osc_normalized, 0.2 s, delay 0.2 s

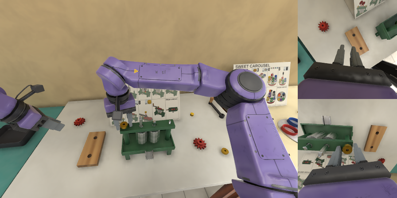R 447 -34 191, 0 0 -100, -3 100 0, 38. L 534 213 182, 27 -37 -89, -80 -60 1, 22. Base. Camera 132 -28 539, 75 -26 -60, -33 -95 0

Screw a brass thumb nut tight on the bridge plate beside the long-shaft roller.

[0.000, 0.000, 0.000, 0.001, -0.002, 0.007, 1.00, 0.000, 0.000, 0.000, 0.000, 0.000, 0.000, 0.54, 0.000, 0.000, 0.000]
